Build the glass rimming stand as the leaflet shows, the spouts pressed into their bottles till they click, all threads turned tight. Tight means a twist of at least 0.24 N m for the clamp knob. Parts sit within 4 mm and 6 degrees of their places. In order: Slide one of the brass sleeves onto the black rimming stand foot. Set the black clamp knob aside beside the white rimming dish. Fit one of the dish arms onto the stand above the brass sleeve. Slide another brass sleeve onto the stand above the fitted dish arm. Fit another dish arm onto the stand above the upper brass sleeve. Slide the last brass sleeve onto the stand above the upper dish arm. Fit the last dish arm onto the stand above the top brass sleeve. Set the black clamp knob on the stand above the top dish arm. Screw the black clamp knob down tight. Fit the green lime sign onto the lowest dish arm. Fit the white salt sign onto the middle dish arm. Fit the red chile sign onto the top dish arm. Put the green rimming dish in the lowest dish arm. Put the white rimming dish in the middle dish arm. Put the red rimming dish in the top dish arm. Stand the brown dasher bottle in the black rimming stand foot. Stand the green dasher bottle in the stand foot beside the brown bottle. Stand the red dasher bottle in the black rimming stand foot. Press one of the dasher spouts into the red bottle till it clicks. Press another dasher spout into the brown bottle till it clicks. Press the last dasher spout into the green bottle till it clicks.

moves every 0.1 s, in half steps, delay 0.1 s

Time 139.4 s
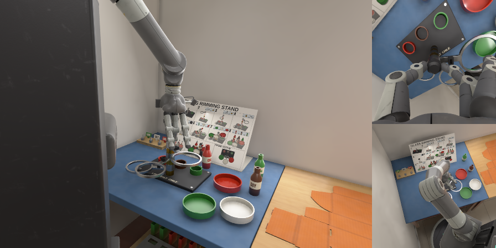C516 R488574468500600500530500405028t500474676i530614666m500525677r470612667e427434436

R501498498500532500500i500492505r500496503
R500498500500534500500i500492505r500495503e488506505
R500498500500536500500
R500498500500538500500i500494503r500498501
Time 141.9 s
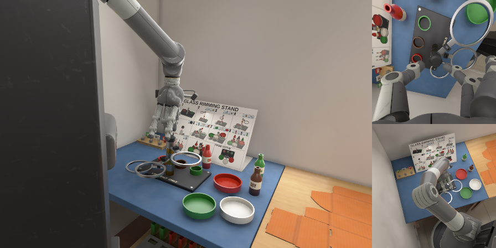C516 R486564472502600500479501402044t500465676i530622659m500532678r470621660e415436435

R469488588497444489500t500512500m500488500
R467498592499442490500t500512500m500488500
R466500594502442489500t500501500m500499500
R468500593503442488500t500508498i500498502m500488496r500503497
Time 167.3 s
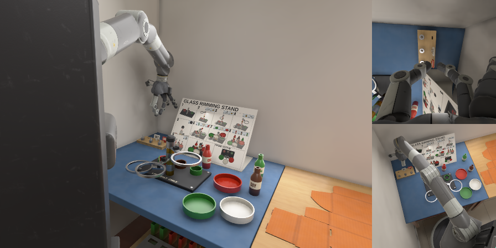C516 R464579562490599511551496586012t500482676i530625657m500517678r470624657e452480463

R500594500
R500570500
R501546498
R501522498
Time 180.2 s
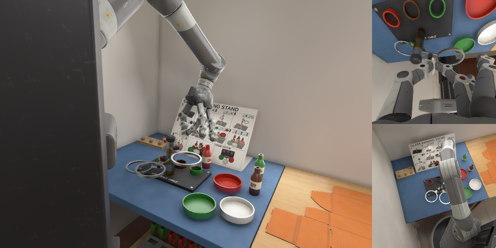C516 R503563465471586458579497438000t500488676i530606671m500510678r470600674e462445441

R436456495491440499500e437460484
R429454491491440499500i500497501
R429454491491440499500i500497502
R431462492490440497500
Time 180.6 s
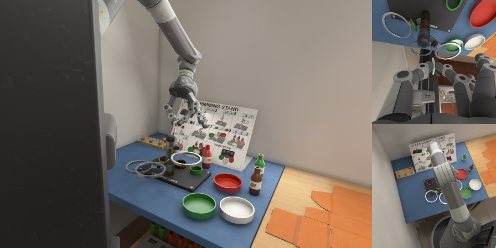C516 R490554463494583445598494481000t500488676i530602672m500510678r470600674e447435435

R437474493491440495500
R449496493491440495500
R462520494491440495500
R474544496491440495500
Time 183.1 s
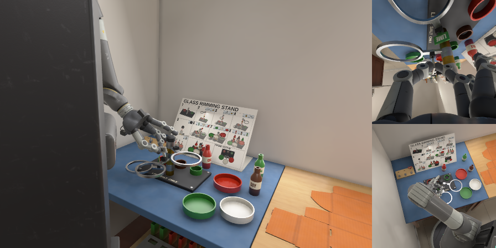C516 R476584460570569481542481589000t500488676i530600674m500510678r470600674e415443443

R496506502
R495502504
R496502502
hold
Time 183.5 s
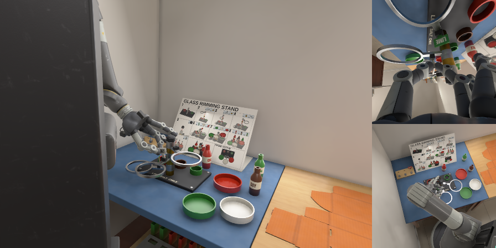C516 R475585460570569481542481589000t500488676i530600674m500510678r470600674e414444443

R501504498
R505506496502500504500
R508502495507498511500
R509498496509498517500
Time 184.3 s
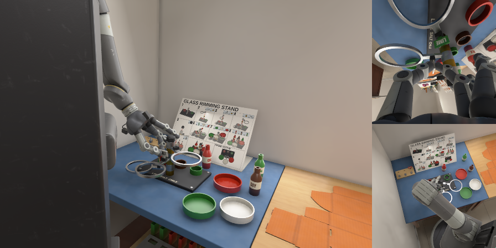C516 R477586459563577487543480588000t500488676i530600674m500510678r470600674e419439440

R501504503488502481500
R501504503490502482500
R502504501494502487500
hold
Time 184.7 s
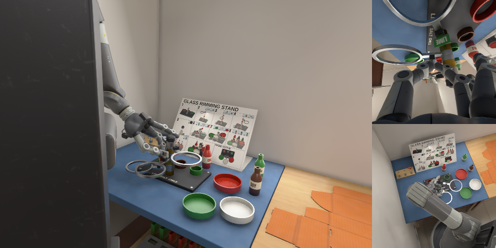C516 R477587460571567480542481589000t500487676i530600674m500510678r470600674e414446445

hold
hold
hold
hold
R502500501t500504498m500492497
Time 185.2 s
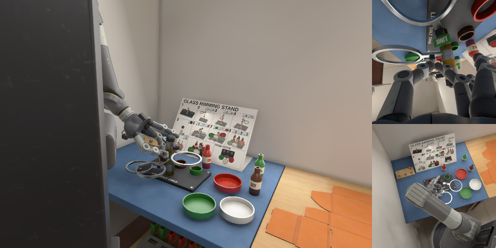C516 R477587460572567480542481589000t500487676i530600674m500510678r470600674e413447445

Rt500501499m500497499
Rt500499500m500501500
R503498499t500498500m500502500
Rt500497500m500503500
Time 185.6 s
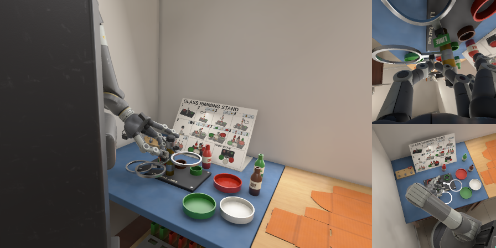C516 R477586460572567480542481589002t500486676i530600674m500511679r470600674e413446445

R500500500t500496500m500504500
Rt500496500i500512493r500512493
Rt500498500i500516490r500516490
Ri500519487r500518487
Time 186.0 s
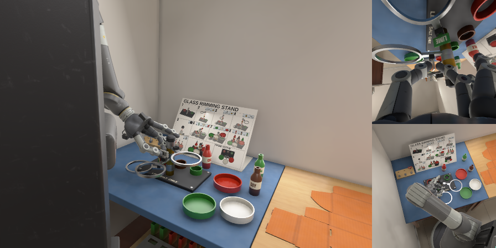C516 R478586460572567480542481589010t500482676i530606671m500515679r470606671e413446445

Rr500512491
Ri500509493m500500499r500509493
Rr500505495
Ri500503497
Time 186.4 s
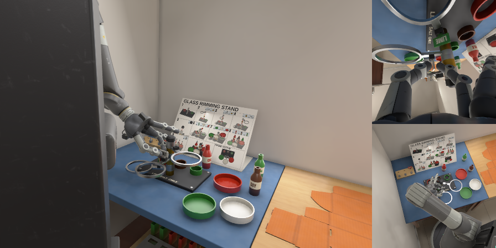C516 R478586460572567480542481589010t500482676i530622660m500515678r470623659e413446445

Ri500503497r500502498
R496498502r500503497
R491496507i500504496r500503497
R485492510r500505496
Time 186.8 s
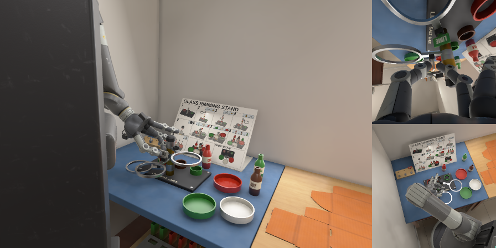C516 R477586460572567480542481589010t500482676i530622660m500515678r470621661e413446445

R477486512r500505496
R473478510i500505496
R465474519501500503500
R452478539501500505500i500503497
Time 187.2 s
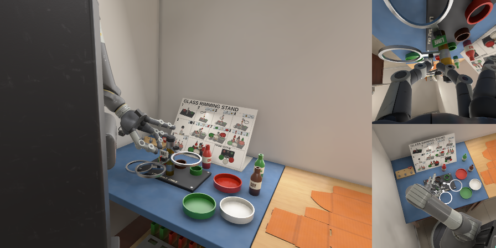C516 R472582463571567480542481589010t500482676i530624658m500515678r470624658e412443442

R454478561504502509500t500499499m500501500
R482470582507502516500i500499500
R505464594508502521500
R515462593508502521500
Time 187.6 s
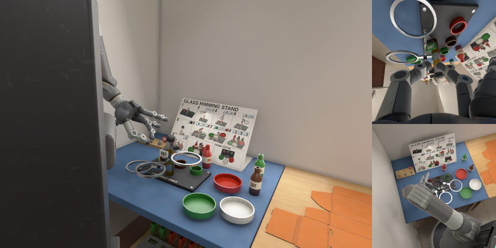C516 R464576478565574483544482588011t500482676i530624657m500516678r470625657e417439440

R513460596508500521500i500501500
R510460597508500521500i500500501e553494501
R512460593508500521500i500500501e551500504
R515462593508500521500e546506509
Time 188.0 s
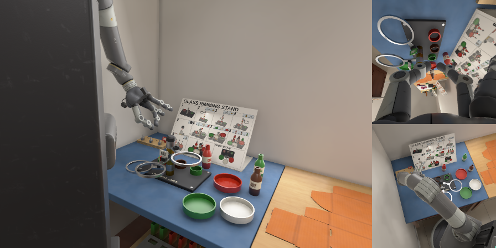C516 R466568499552585487548485587012t500481676i530625656m500516678r470625657e428438440

R511462595508500521500e544512512
R511462595508500521500i500501499e544518517
R514462594508498521500
R514462594508498521500
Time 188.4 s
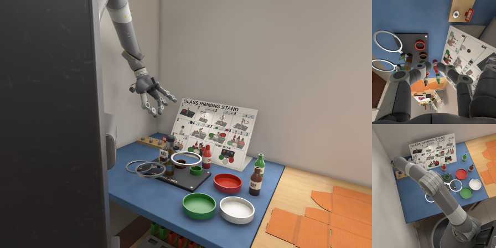C516 R468559521537592491550488586012t500481676i530623658m500516678r470625657e438442444

R511462595508500521500
R510464594508498521500
R510472589507498520500
R511490579505498519500
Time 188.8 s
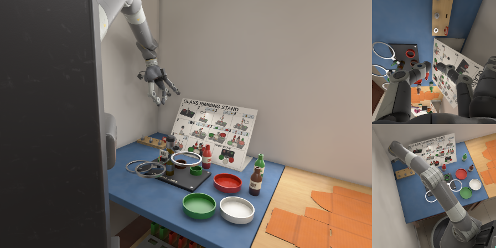C516 R470551542522598496550492586012t500481676i530623658m500516678r470625657e445454452

R510506573506498517500
R508538558506500513500
R505574538504500509500
R504598521
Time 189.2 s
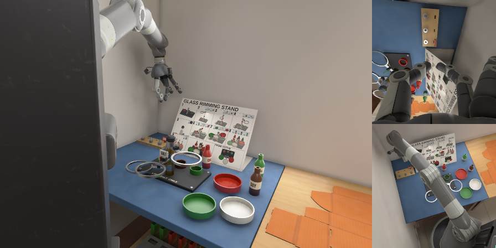C516 R471555556510600499550496586012t500481675i530623658m500516678r470625657e450472461

R502606508
R500606500
R499606497
R498604499
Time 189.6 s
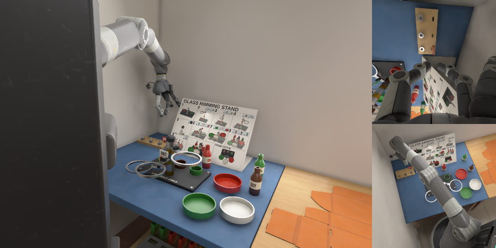C516 R472578558508600499550496586012t500481675i530623658m500516678r470625657e451484465

R500596500
R499576497
R499552497
R500526500
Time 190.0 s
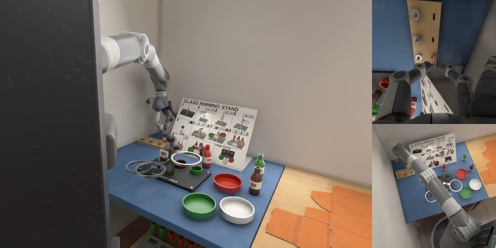C516 R472597558509600499550496586012t500481675i530623658m500516678r470625657e452494467

hold
hold
hold
hold
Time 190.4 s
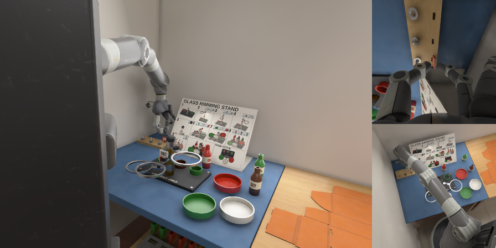C516 R472599558509600500550496586012t500481675i530623658m500516678r470625657e452494467

hold
hold
R499518502502498501500
R501536503
R502542501
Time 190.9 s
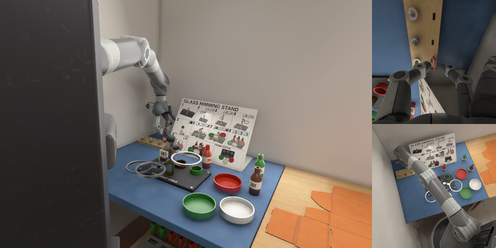C516 R472603558508600500550496587012t500481675i530623658m500516678r470625657e452497467

R499534502t500503500m500496500
R498520499t500504500
R500506500m500496500
Rt500504500m500496500
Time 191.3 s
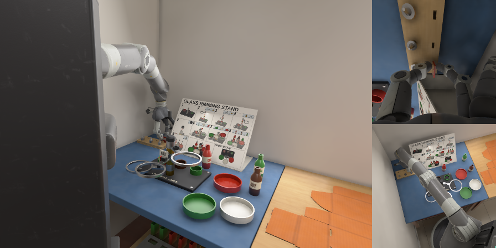C516 R472608558508600501550495587006t500484675i530623658m500513678r470625657e452501468

R500500500t500504500m500496500
Rt500504500m500495500
Rt500501500i500501499m500498499
Rt500503499i500499501m500494497r500497503
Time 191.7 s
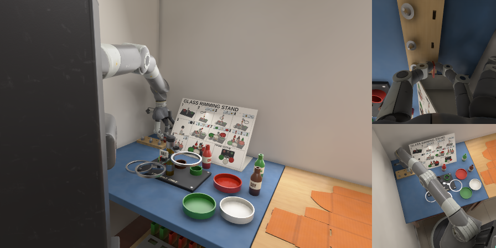C516 R472608558508600501550495587001t500486676i530623658m500511679r470625657e452501468

Rt500503498i500494505m500493496r500493506
Rt500505498i500492506m500492497r500493506
R498494496i500492506r500492506
R495488492i500492506r500492506e509476496
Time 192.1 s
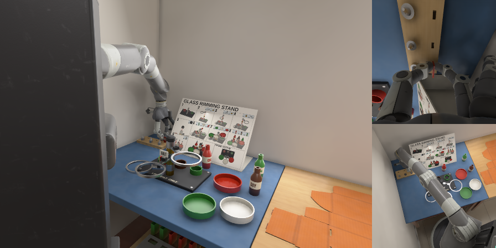C516 R471607558508600501549495587000t500487676i530615665m500510678r470617663e452500467

R497480494i500492505r500492506
R500472500i500492505r500492505
R502462501
R500450500499496502500i500494503r500496503
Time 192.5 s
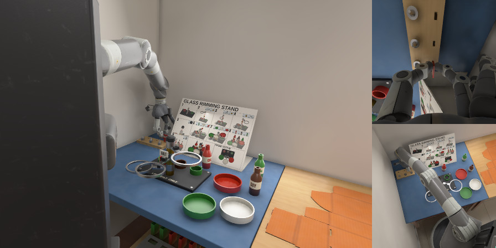C516 R471601558508600501549495587000t500487676i530607670m500510678r470607670e453494467

R501426498501490503500r500494503
R501406498503484502500i500495503r500496502
R500396496505480503500r500499500
R502396489505478503500r500497501
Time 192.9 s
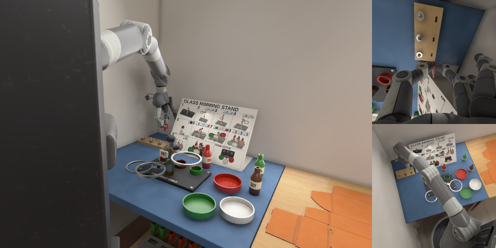C516 R471582557506600505539493592000t500487676i530601673m500510678r470603672e455478462

R508406467504476505500
R512420444506472506500
R516442421506474506500
R521466406504476505500
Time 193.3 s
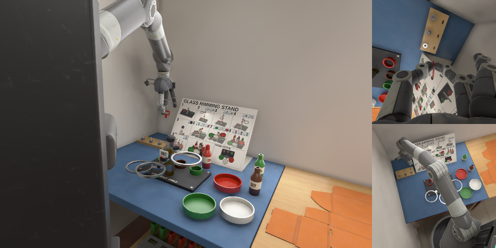C516 R474564546502599511520489597000t500487676i530600674m500510678r470600673e461455449

R521482398501478505500
R522488397500478507500e541436422
R522490397503478506500
R523492398503478506500
